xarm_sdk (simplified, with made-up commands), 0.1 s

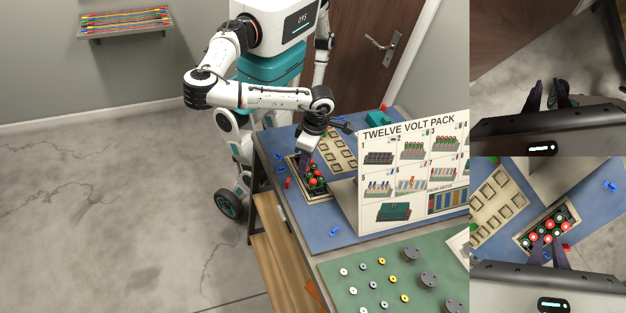R 429 -334 921, 0 0 -100, 21 -98 0, 21. L 110 331 369, 0 0 -100, 57 -82 0, 30. Base. Camera 689 -947 1672, -45 50 -74, 74 67 0
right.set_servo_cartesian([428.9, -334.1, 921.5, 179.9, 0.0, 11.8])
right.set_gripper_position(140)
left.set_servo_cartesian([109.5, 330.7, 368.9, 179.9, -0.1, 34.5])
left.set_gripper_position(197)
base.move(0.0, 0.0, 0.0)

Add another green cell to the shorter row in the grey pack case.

right.set_servo_cartesian([428.9, -334.3, 920.4, 180.0, -0.1, 11.9])
right.set_gripper_position(239)
left.set_servo_cartesian([109.6, 330.5, 369.0, 179.9, -0.1, 34.5])
